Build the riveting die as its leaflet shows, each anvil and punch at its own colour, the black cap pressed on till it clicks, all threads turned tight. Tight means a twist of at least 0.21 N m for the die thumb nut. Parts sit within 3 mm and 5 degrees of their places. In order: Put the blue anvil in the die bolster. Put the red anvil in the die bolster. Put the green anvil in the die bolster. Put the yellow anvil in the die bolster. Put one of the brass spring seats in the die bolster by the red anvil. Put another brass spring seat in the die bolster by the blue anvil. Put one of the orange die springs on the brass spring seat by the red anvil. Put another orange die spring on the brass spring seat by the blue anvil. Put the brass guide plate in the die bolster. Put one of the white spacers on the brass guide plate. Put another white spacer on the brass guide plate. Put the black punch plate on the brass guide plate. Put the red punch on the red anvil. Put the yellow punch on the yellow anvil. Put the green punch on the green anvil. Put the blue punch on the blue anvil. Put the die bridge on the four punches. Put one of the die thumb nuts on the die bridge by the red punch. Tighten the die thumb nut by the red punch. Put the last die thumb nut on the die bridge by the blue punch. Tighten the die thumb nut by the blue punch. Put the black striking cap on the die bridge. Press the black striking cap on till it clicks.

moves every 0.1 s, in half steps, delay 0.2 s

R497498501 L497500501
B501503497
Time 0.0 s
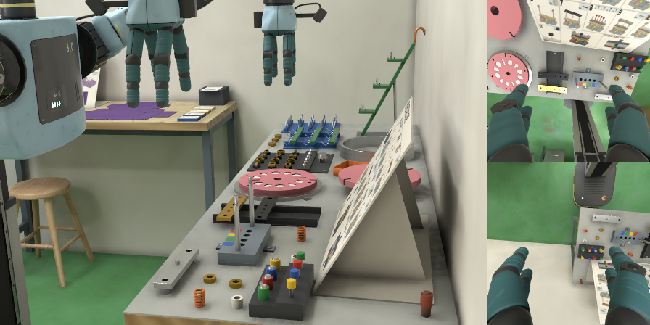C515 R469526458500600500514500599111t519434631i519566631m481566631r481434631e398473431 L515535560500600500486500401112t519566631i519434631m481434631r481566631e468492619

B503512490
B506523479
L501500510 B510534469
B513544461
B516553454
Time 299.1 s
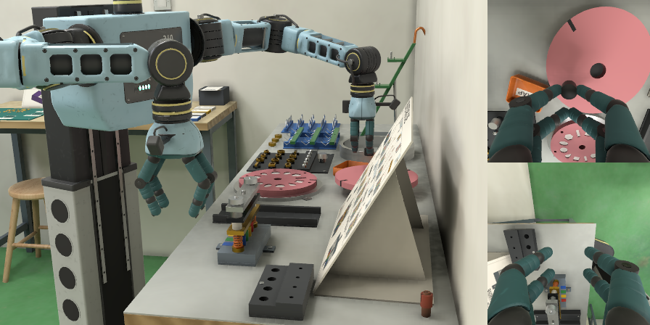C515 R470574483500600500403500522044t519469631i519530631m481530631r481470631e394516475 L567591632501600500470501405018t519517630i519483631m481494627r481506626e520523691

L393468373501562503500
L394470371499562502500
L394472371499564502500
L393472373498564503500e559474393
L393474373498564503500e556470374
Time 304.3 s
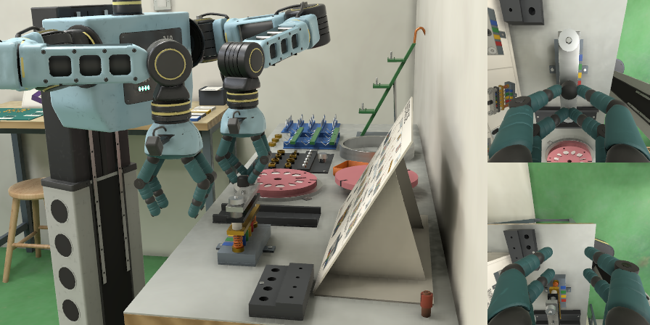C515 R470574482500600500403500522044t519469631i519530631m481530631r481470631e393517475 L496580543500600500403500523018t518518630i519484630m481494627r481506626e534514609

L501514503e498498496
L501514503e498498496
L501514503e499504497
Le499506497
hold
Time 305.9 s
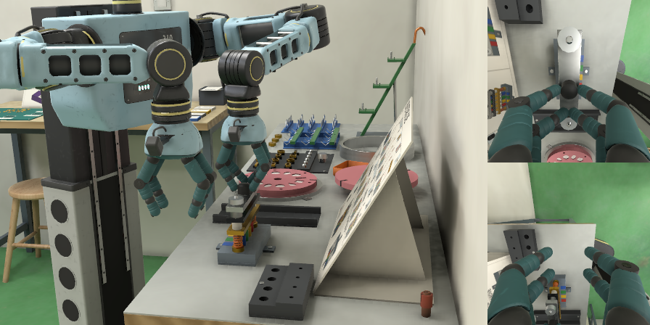C515 R469574483500600500403500522044t519469631i519530631m481530631r481470631e393516475 L496584542500600500403500523023t519520630i519481630m481492627r481508627e533515608

L499500502i500498501m500490503r500510503
Lm500490503r500510503
Lt500501501m500492503r500508503
L501498503i500499500m500495502r500505502
L499488504m500497501r500503501
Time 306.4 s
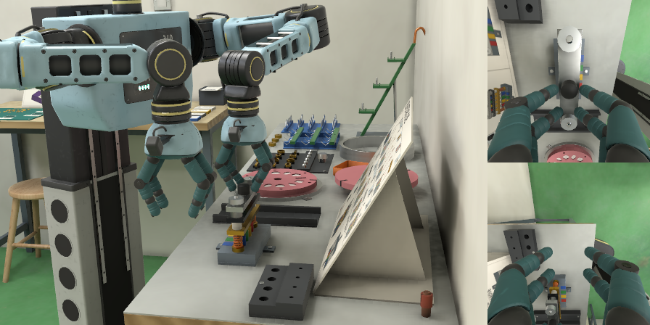C515 R469574483500600500403500522044t519469631i519530631m481530631r481470631e393516475 L496584542500600500403500523029t519523630i519477631m481481629r481519629e533515608

L499480504m500498501r500502501
L498472503
L499472502
L499480502r500501500
hold
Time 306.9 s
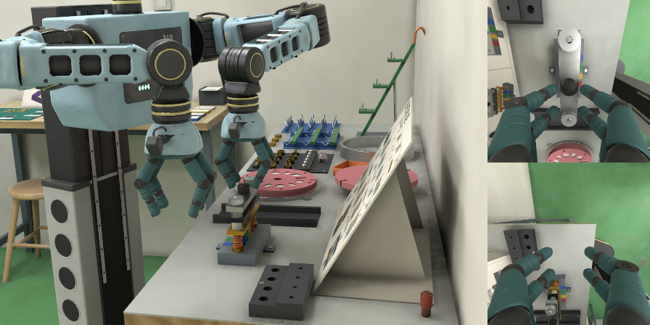C515 R469574483500600500403500522044t519469631i519530631m481530631r481470631e393516475 L496581543500600500403500523031t519524631i519477631m481477631r481523631e533514609

hold
hold
hold
Lt500495500i500504500m500506500r500495500
hold
Lt500494500i500504500m500506500r500495500
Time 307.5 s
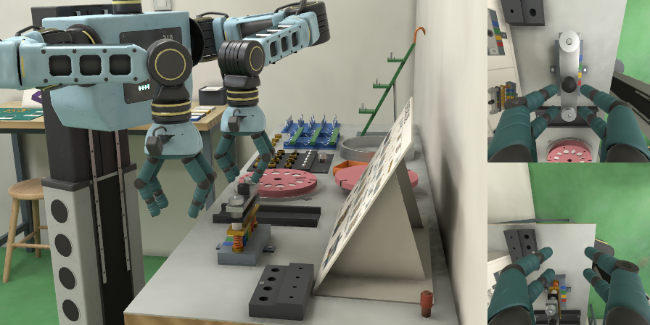C515 R469574483500600500403500522044t519469631i519530631m481530631r481470631e393516475 L496579543500600500403500523029t519523631i519477631m481478631r481523631e533513609

Lt500494500i500504500m500506500r500495500
Lt500494500i500504500m500506500r500495500
Lt500494500i500504500m500506500r500495500
Lt500494500i500504500m500506500r500495500
Lt500494500i500504500m500506500r500495500
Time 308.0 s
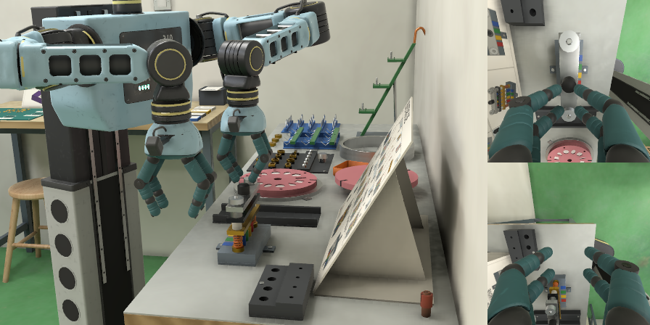C515 R469574483500600500403500522044t519469631i519530631m481530631r481470631e393516475 L496579542500600500403500523013t519513631i519483631m481487631r481515631e533513609

Lt500494500i500504500m500506500r500495500
Lt500495500i500504500m500506500r500495500
Li500504500r500495500
Li500504501r500495500
Lt500499499i500501500m500502499r500498499
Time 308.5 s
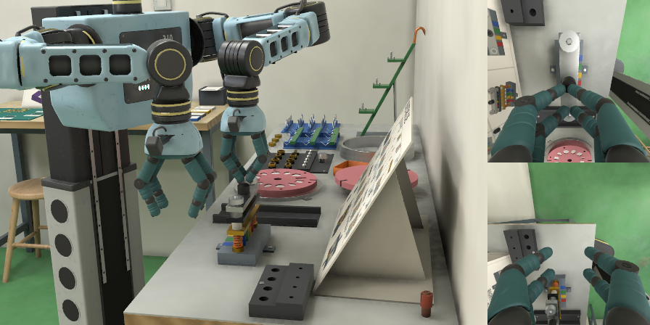C515 R469574483500600500403500522044t519469631i519530631m481530631r481470631e393516475 L496579543500600500403500523000t519505631i519489631m481494632r481509631e533513609

Lt500493497i500508496m500511495r500490495
Lt500486493i500519490m500522488r500479489
L501504503t500485492i500521488m500524486r500477487
L501508503t500493497i500511495m500513493r500487494
L499514502t500500499i500502499m500504497r500496498
L498516503r500497498
